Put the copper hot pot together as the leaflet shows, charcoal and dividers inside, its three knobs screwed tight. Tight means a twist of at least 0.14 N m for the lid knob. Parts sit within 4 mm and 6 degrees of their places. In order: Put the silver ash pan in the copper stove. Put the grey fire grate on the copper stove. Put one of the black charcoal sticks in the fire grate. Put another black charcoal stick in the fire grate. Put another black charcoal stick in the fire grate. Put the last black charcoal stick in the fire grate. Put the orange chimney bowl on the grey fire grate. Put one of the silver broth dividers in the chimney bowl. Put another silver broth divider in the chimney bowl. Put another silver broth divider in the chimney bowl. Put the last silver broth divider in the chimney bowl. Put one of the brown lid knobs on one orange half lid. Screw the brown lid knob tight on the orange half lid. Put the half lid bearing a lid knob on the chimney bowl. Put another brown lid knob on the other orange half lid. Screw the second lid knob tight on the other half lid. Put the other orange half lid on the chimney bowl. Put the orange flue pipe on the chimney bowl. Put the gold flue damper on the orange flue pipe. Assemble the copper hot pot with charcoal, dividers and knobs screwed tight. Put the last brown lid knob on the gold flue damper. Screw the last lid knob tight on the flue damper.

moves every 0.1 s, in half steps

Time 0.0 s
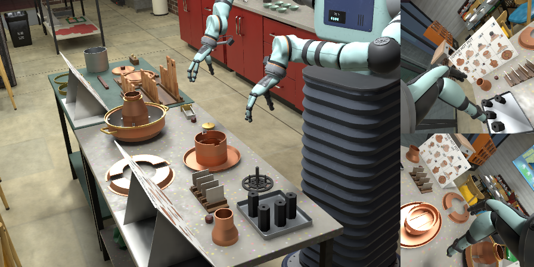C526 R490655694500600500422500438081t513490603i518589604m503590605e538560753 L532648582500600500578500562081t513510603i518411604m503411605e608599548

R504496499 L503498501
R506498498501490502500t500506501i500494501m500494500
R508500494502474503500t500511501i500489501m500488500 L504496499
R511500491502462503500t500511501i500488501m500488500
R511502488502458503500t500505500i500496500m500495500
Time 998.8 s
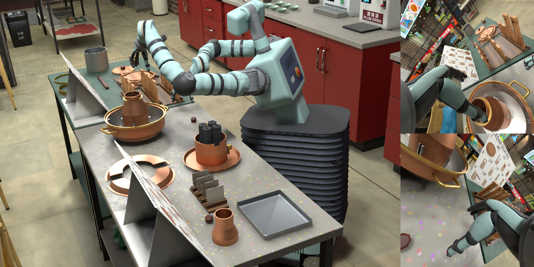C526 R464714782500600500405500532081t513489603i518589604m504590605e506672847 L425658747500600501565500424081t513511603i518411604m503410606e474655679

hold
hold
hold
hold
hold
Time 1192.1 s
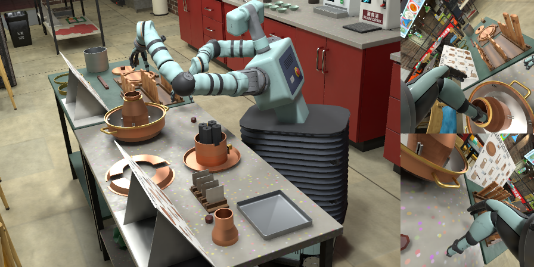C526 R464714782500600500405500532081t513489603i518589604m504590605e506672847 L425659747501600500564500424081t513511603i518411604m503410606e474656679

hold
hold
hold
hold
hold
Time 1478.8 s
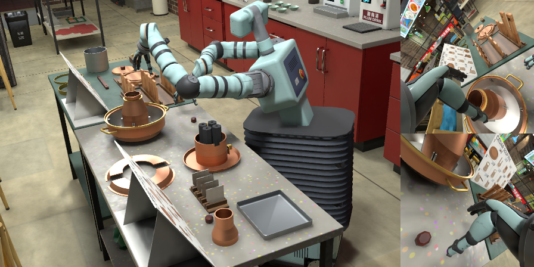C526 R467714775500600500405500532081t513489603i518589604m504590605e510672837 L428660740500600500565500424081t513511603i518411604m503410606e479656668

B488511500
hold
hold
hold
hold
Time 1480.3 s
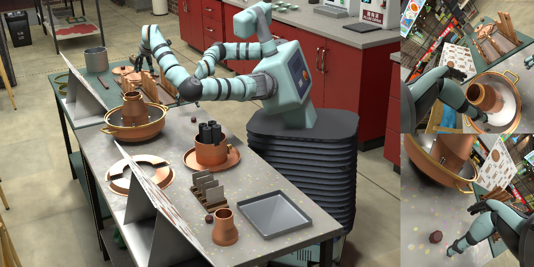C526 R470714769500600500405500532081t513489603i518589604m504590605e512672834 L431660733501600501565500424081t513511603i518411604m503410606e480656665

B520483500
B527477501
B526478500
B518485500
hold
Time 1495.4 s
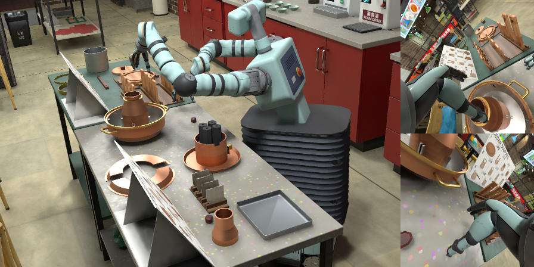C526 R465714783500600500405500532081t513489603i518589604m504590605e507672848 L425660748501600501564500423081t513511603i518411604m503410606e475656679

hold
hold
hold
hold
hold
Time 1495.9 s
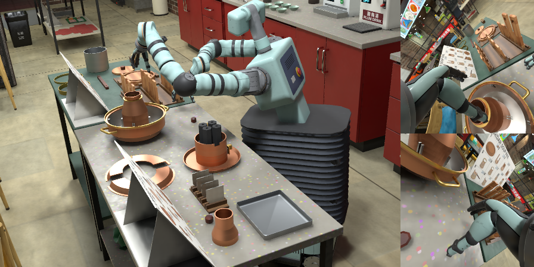C526 R465714783500600500405500532081t513489603i518589604m504590605e507672848 L425660748501600501564500423081t513511603i518411604m503410606e475656679

hold
hold
hold
hold
hold
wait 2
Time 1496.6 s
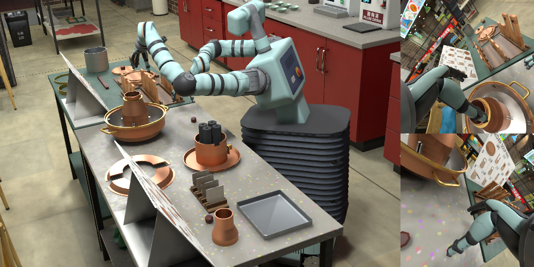C526 R465714783500600500405500532081t513489603i518589604m504590605e507672848 L425660748501600501564500423081t513511603i518411604m503410606e475656679

hold
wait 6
B496504500
B488513501
B480523501
B477526502
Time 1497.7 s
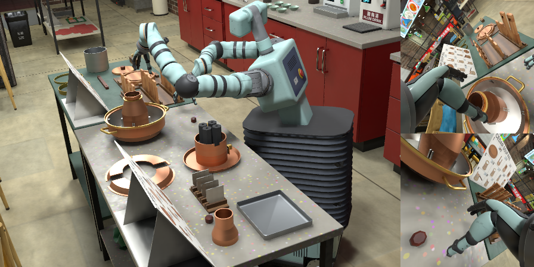C526 R468714774500600500405500532081t513489603i518589604m504590605e509672840 L428660739500600500564500424081t513511603i518411604m503410606e477656672

B481521502
hold
hold
hold
hold
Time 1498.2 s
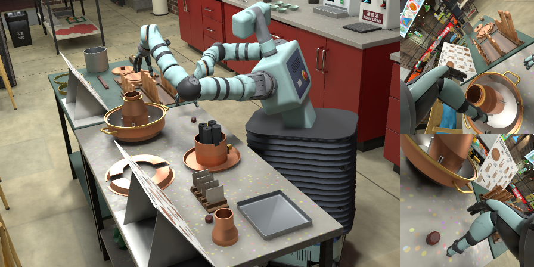C526 R469715770500600499405501532081t513489603i518589604m504590605e512673834 L429660736501600500565499424081t513511603i518411604m503410606e479656666

hold
hold
hold
hold
hold
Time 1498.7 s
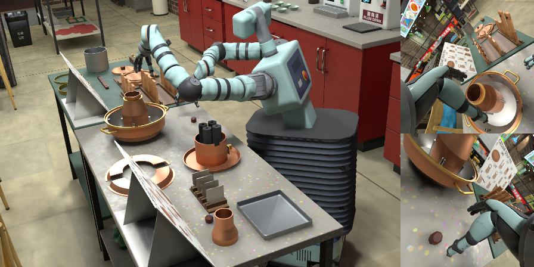C526 R469714769500600500405500532081t513489603i518589604m504590605e512672834 L430660734501600500565500424081t513511603i518411604m503410606e480656665

hold
hold
hold
hold
B504496500
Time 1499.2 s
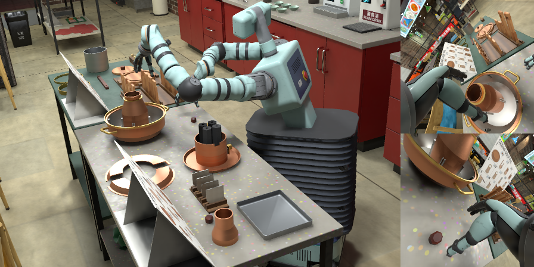C526 R469714769500600500405500532081t513489603i518589604m504590605e511672834 L430660734501600501565500424081t513511603i518411604m503410606e480656665

B513486499
B522477499
B525475499
B519480499
B509490499
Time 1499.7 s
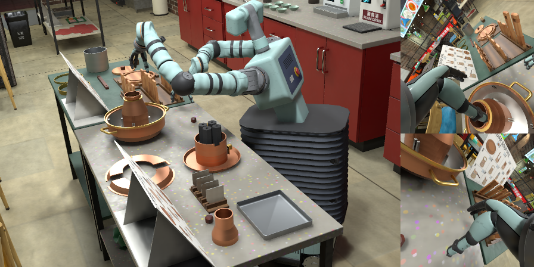C526 R463715785501600499405501532081t513489603i518589604m504590605e507673848 L423661751501600500564499424081t513511603i518411604m503410606e474656679

hold
hold
hold
hold
hold
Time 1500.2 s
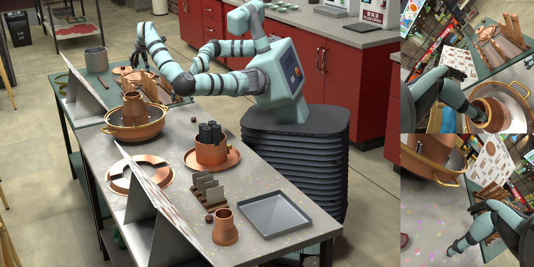C526 R464714784500600500405500532081t513489603i518589604m504590605e506672848 L424660749501600500564500423081t513511603i518411604m503410606e474656680

hold
hold
hold
hold
hold
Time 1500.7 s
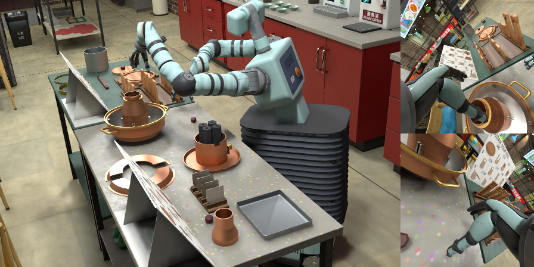C526 R464714783500600500405500532081t513489603i518589604m504590605e506672848 L425660748501600501564500424081t513511603i518411604m503410606e474656680

hold
hold
hold
hold
hold
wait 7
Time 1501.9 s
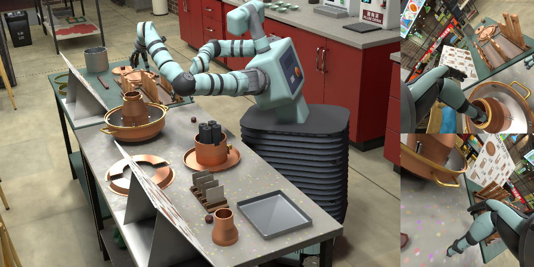C526 R464714783500600500405500532081t513489603i518589604m504590605e506672848 L425660748501600501564500423081t513511603i518411604m503410606e474656680

B499501500
B492508500
B482518501
B476525501
B476524501
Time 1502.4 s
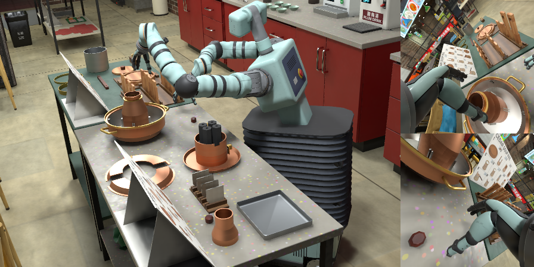C526 R467714775500600500405500532081t513489603i518589604m504590605e510672839 L428660740500600500565500424081t513511603i518411604m503410606e478656670

B484516501
hold
hold
hold
hold
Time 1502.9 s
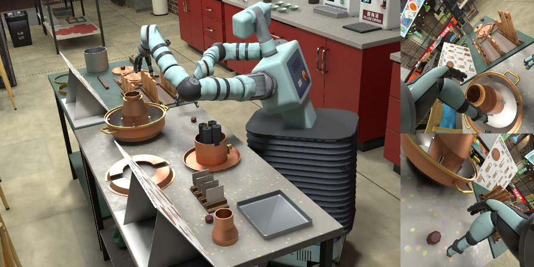C526 R469715770500600499405501532081t513489603i518589604m504590605e512673834 L430661735501600500565499424081t513511603i518411604m503410606e479656666

hold
hold
hold
hold
hold
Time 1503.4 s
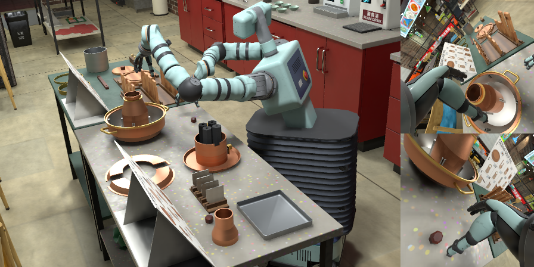C526 R469714769500600500405500532081t513489603i518589604m504590605e512672834 L430660734501600500565500424081t513511603i518411604m503410606e480656665

hold
hold
hold
hold
B504496500
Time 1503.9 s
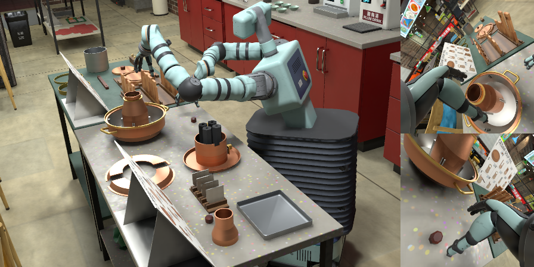C526 R470714769500600500405500532081t513489603i518589604m504590605e512672834 L430660733501600501565500424081t513511603i518411604m503410606e480656665

B513487499
B521479499
B525475498
B522478498
B513487499
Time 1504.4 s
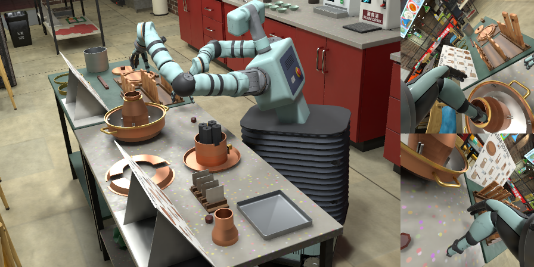C526 R463715784500600499405501533081t513489603i518589604m504590605e507673848 L424660750501600500564499423081t513511603i518411604m503410606e474656680

hold
hold
hold
hold
hold
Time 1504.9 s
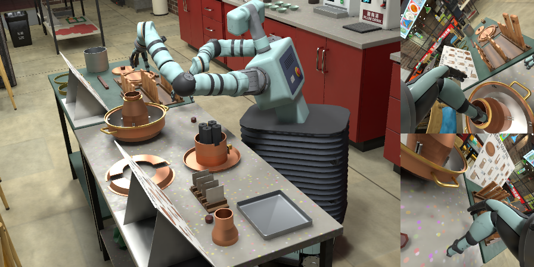C526 R464714784500600500405500533081t513489603i518589604m504590605e506672849 L424660749501600501564500423081t513511603i518411604m503410606e473656681

hold
hold
hold
hold
hold
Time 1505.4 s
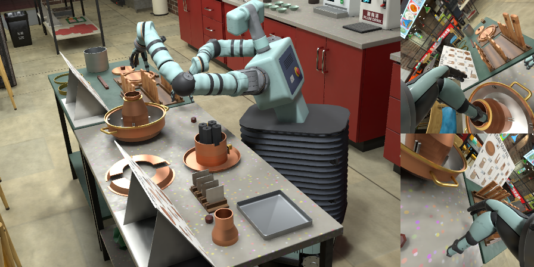C526 R464714784500600500405500533081t513489603i518589604m504590605e506672849 L424660749500600501564500423081t513511603i518411604m503410606e473656681

hold
hold
hold
hold
hold
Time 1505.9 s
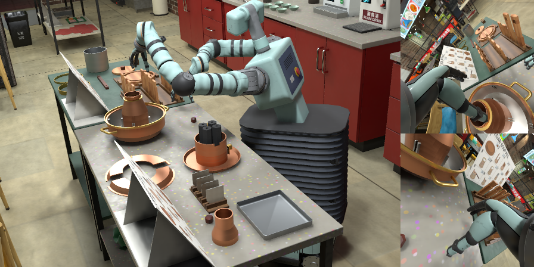C526 R464714784500600500405500533081t513489603i518589604m504590605e506672849 L424660749501600501564500423081t513511603i518411604m503410606e473656681

hold
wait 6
B499501500
B493508500
B483518500
B476525500
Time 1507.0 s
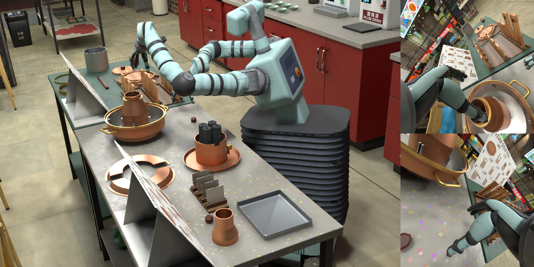C526 R464715782500600499405501533081t513489603i518589604m504590605e508672844 L425660748501600500564499423081t513511603i518411604m503410606e475656675

B477525500
B484517500
hold
hold
hold
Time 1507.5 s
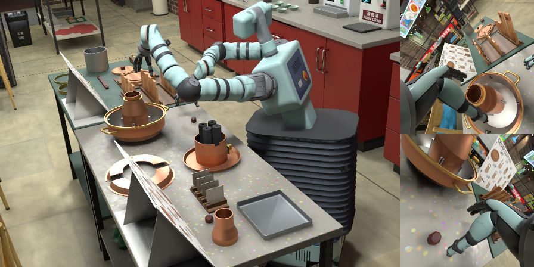C526 R469714770500600500405500533081t513489603i518589604m504590605e512673835 L429660735501600500564500423081t513511603i518411604m503410606e478656667

hold
hold
hold
hold
hold
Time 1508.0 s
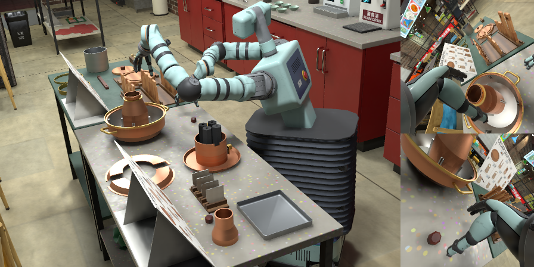C526 R469714770500600500405500533081t513489603i518589604m504590605e512672834 L430660735500600501564500423081t513511603i518411604m503410606e479656666

hold
hold
hold
hold
hold
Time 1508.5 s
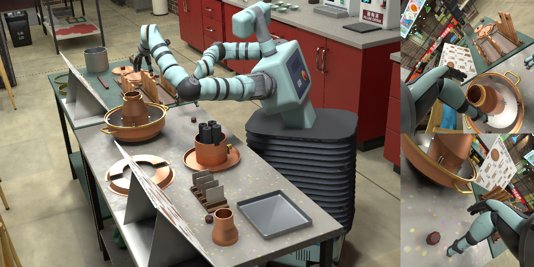C526 R469714770500600500405500533081t513489603i518589604m504590605e512672834 L430660735500600501564500423081t513511603i518411604m503410606e479656666

B505495500
B515486500
B523478501
B524477501
B518484500
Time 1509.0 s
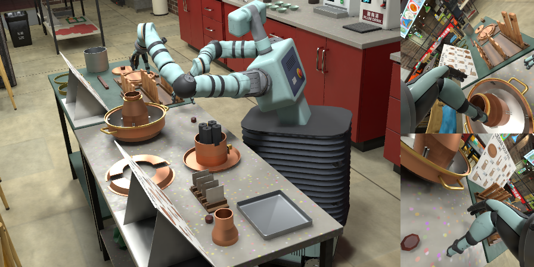C526 R464715781500600499405501532081t513489603i518589604m504590605e507673846 L424660747501600500564499423081t513511603i518411604m503410606e474656677

hold
hold
hold
hold
hold
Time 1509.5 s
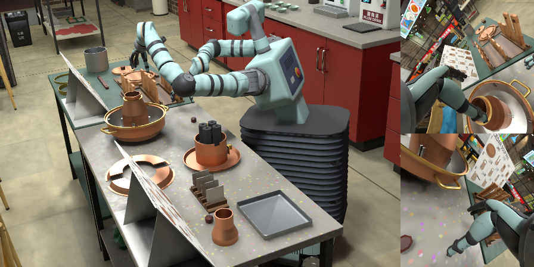C526 R464714782500600500405500532081t513489603i518589604m504590605e506672847 L424660746500600501564501423081t513511603i518411604m503410606e473656679

hold
hold
hold
hold
hold
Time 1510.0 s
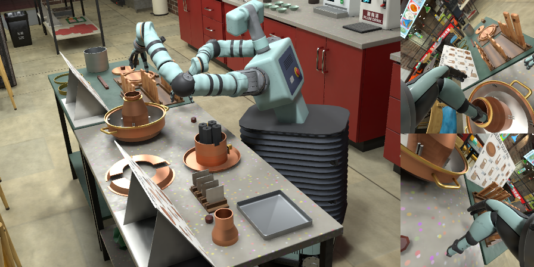C526 R463714782500600500405500532081t513489603i518589604m504590605e506672847 L424660747500600501564500423081t513511603i518411604m503410606e473656679

hold
hold
hold
hold
hold
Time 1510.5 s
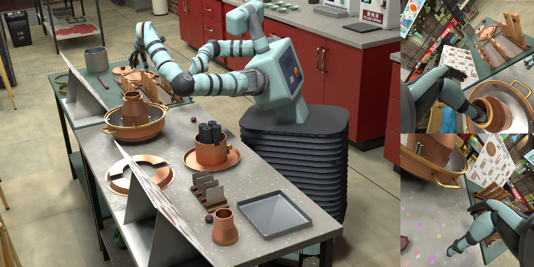C526 R463714782500600500405500532081t513489603i518589604m504590605e506672847 L424660747501600501564500423081t513511603i518411604m503410606e473656679

hold
hold
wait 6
B498502500
B489511501
B480520501
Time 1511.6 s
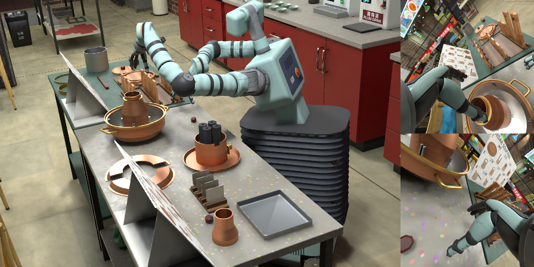C526 R464715780500600499405501532081t513489603i518589604m504590605e507672844 L425660745501600500564499424081t513511603i518411604m503410606e474656676

B476524501
B480520501
B489510501
hold
hold
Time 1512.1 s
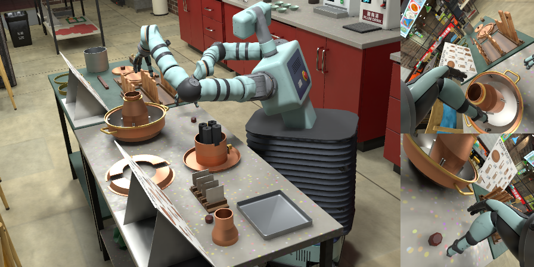C526 R469714768500600500405500532081t513489603i518589604m504590605e511673834 L430660733501600501565500424081t513511603i518411604m503410606e478656666

hold
hold
hold
hold
hold
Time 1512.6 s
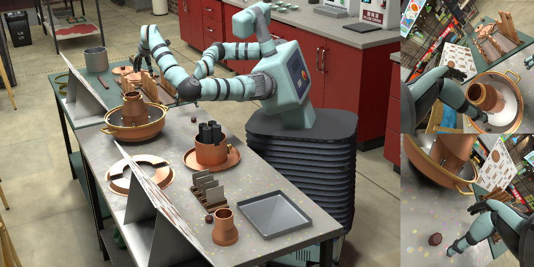C526 R469714769500600500405500532081t513489603i518589604m504590605e511672834 L430660733500600501565500424081t513511603i518411604m503410606e479656665

hold
hold
hold
hold
hold
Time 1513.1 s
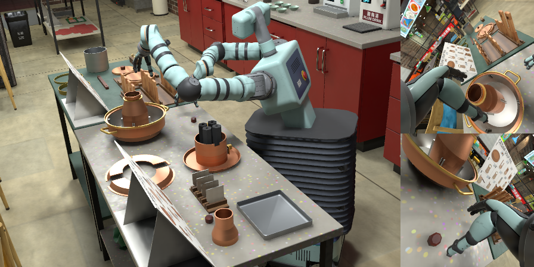C526 R469714769500600500405500532081t513489603i518589604m504590605e511672834 L429660734500600501565500424081t513511603i518411604m503410606e479656665

hold
hold
B504495500
B512485501
B520476502
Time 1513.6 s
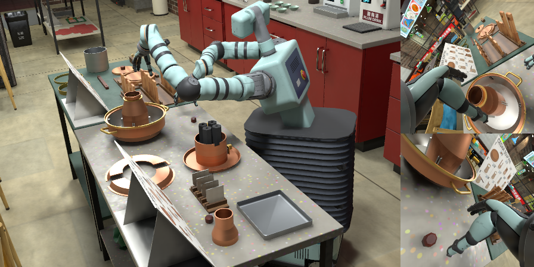C526 R467714773500600501405500532081t513489603i518589604m504590605e510672838 L428660737500600501565501424081t513511603i518411604m503410606e478656669

B523473501
B518479500
B509490500
hold
hold
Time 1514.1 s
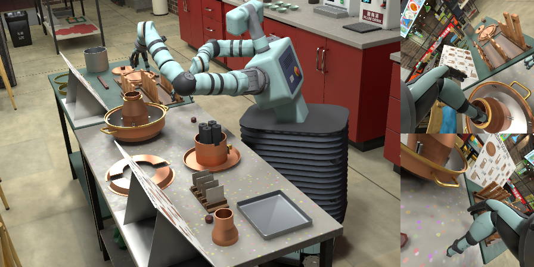C526 R464714784500600500405500532081t513489603i518589604m504590605e506672848 L425660748500600500565500424081t513511603i518411604m503410606e475656679

hold
hold
hold
hold
hold
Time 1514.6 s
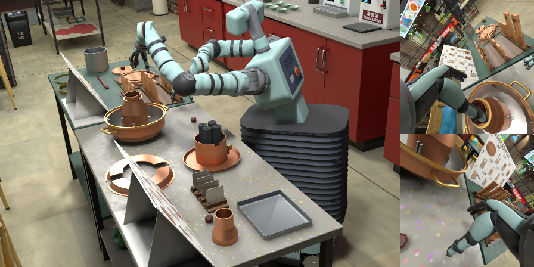C526 R464714783500600500405500532081t513489603i518589604m504590605e506672848 L424660748501600500565500424081t513511603i518411604m503410606e474656680

hold
hold
hold
hold
hold
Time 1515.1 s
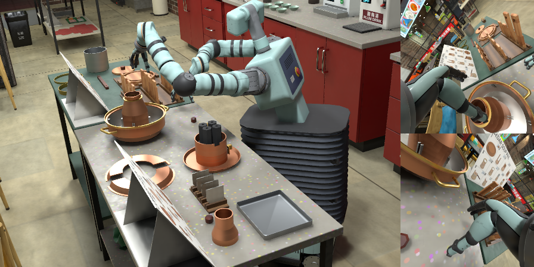C526 R464714783500600500405500532081t513489603i518589604m504590605e506672848 L425660748501600500565500424081t513511603i518411604m503410606e475656679

R503496501
hold
hold
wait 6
B496505499
B487514499
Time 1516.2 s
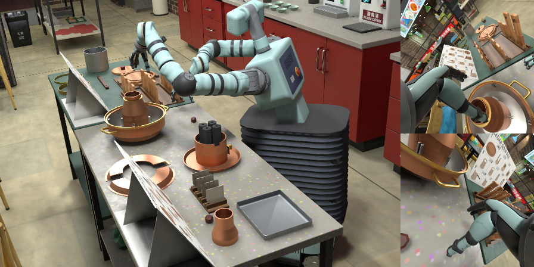C526 R464714783500600499405500532081t513489603i518589604m504590605e506672847 L425660748501600500565500424081t513511603i518411604m503410606e475656678

L506496494 B479523499
B476527498
B480522498
B490511500
hold
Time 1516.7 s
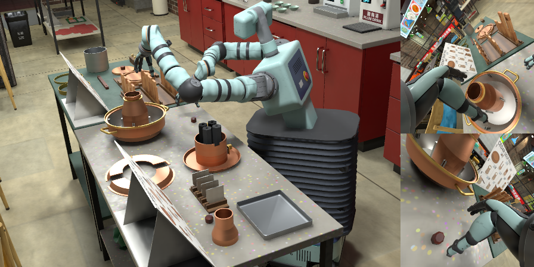C526 R470714767500600501405499532081t513489603i518589604m504590605e512672834 L431660731500600502565501424081t513511603i518411604m503410606e479656665

hold
hold
hold
hold
hold
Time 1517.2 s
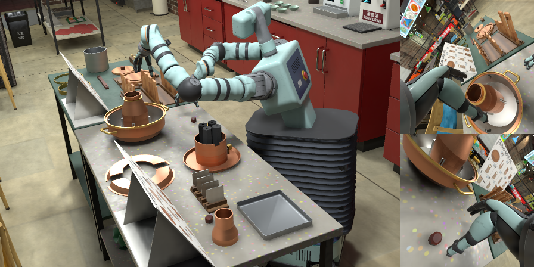C526 R469714768500600500405500532081t513489603i518589604m504590605e511672833 L430660733500600501565500424081t513511603i518411604m503410606e480656665

hold
hold
hold
hold
hold
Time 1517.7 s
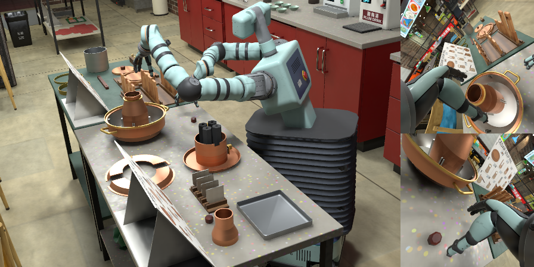C526 R469714769500600500405500532081t513489603i518589604m504590605e511672834 L430660734501600501565500424081t513511603i518411604m503410606e479656665

hold
B502498500
B509490501
B517479502
B522473502
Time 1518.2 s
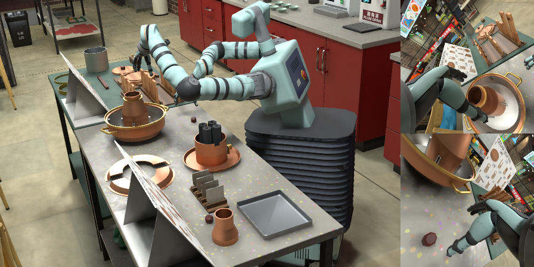C526 R467714773500600501405500532081t513489603i518589604m504590605e509672840 L428660738500600501565501424081t513511603i518411604m503410606e477656671

B520476501
B512486501
hold
hold
hold
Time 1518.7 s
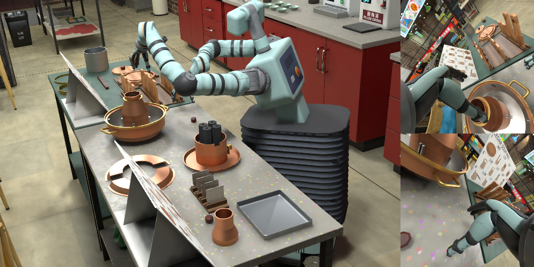C526 R465714782500600500405500531081t513489603i518589604m504590605e506672847 L426660746500600501565500424081t513511603i518411604m503410606e476656678

hold
hold
hold
hold
hold
